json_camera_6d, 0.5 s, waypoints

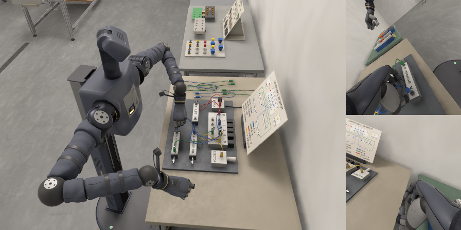R 33 297 1185, 8 48 87, 99 5 -12, 12, tips 17 28 106, 17 66 108, 6 44 74, -10 40 66, -21 39 59. L 23 69 1668, 0 79 62, 3 -62 79, 0, tips 18 -37 106, 19 -56 108, 7 -45 62, -10 -43 56, -22 -42 51. Base. Camera 1250, -4 -75 -66
{"right": {"position": [0.033, 0.297, 1.185], "rotation": [0.095, -0.876, 0.472, 0.992, 0.046, -0.115], "gripper": 0.012, "thumb": [0.017, 0.028, 0.106], "index": [0.017, 0.066, 0.108], "middle": [0.006, 0.044, 0.074], "ring": [-0.010, 0.040, 0.066], "little": [-0.021, 0.039, 0.059]}, "left": {"position": [0.023, 0.069, 1.668], "rotation": [-1.000, -0.013, 0.023, 0.026, -0.618, 0.786], "gripper": 0.000, "thumb": [0.018, -0.037, 0.106], "index": [0.019, -0.056, 0.108], "middle": [0.007, -0.045, 0.062], "ring": [-0.010, -0.043, 0.056], "little": [-0.022, -0.042, 0.051]}, "base": [0.000, 0.000, 0.000]}

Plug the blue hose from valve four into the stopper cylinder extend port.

{"right": {"position": [0.033, 0.298, 1.186], "rotation": [0.095, -0.876, 0.472, 0.992, 0.046, -0.115], "gripper": 0.012, "thumb": [0.017, 0.028, 0.107], "index": [0.017, 0.066, 0.108], "middle": [0.006, 0.044, 0.074], "ring": [-0.010, 0.040, 0.066], "little": [-0.021, 0.039, 0.059]}, "left": {"position": [0.023, 0.074, 1.673], "rotation": [-1.000, -0.013, 0.023, 0.026, -0.617, 0.786], "gripper": 0.000, "thumb": [0.018, -0.043, 0.103], "index": [0.020, -0.050, 0.105], "middle": [0.007, -0.044, 0.063], "ring": [-0.010, -0.042, 0.056], "little": [-0.022, -0.042, 0.051]}, "base": [0.000, 0.000, -0.001]}
